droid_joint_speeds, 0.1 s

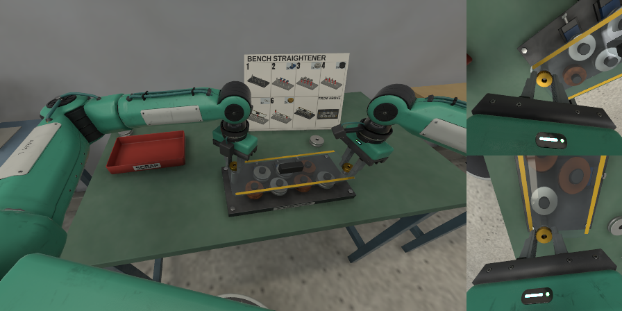R joints 90 51 -88 109 91 -92 -59, 554 -249 100, 0 0 -100, 89 46 0, 28. L joints 85 32 -81 114 88 -97 58, 496 82 102, -1 0 -100, -40 -92 0, 28. Torso joints 586. Camera 134 15 528, 68 13 -72, 19 -98 0

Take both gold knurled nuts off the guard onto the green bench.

[0.05, -0.01, -0.01, 0.02, 0.00, -0.03, -2.04, 0.87, 0.04, 0.03, 0.00, 0.04, 0.03, 0.03, 2.09, 0.87, -0.011]
